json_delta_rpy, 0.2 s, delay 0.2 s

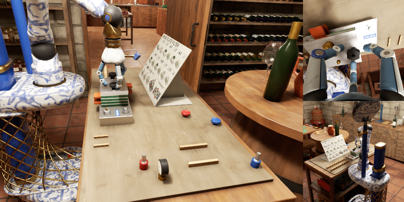R 376 -312 153, 0 1 -100, -70 -71 -1, 55, tips 0 -34 147, 31 18 146, -31 18 147. Base. Camera 329 -1116 479, 22 87 -45, 97 -22 4

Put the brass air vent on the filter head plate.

{"arm": {"position": {"x": 2.2, "y": 11.8, "z": 12.5}, "rotation": {"roll": -1.1, "pitch": -0.8, "yaw": 10.6}, "grip": 0.37}}
